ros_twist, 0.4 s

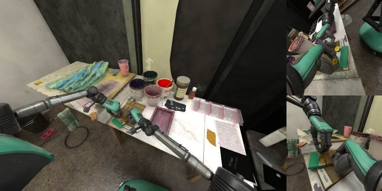R 470 261 33, 7 72 -69, 76 41 51, 0, tips 21 44 80, 17 51 125, 6 44 75, -10 40 66, -22 38 60. L 452 332 45, 3 -1 -100, -13 99 -1, 16, tips 16 -33 124, 23 -64 125, 6 -63 125, -10 -42 56, -22 -42 51. Base. Camera 138 25 596, 69 23 -69, 29 -96 -4

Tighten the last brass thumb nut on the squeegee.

right_twist: {linear: {x: 0.000, y: 0.000, z: 0.000}, angular: {x: 0.00, y: 0.00, z: 0.00}}
right_gripper: {position: 0.000}
right_thumb: {thumb_x: 0.000, thumb_y: 0.000, thumb_z: 0.000}
right_index: {index_x: 0.000, index_y: 0.000, index_z: 0.000}
right_middle: {middle_x: 0.000, middle_y: 0.000, middle_z: 0.000}
right_ring: {ring_x: 0.000, ring_y: 0.000, ring_z: 0.000}
right_little: {little_x: 0.000, little_y: 0.000, little_z: 0.000}
left_twist: {linear: {x: 0.004, y: 0.000, z: -0.002}, angular: {x: 0.03, y: -0.02, z: -2.03}}
left_gripper: {position: 0.002}
left_thumb: {thumb_x: 0.000, thumb_y: 0.000, thumb_z: 0.000}
left_index: {index_x: 0.000, index_y: 0.000, index_z: 0.000}
left_middle: {middle_x: 0.000, middle_y: 0.000, middle_z: 0.000}
left_ring: {ring_x: 0.000, ring_y: 0.000, ring_z: 0.000}
left_little: {little_x: 0.000, little_y: 0.000, little_z: 0.000}
cmd_vel: {linear: {x: 0.000, y: 0.000}, angular: {z: 0.000}}
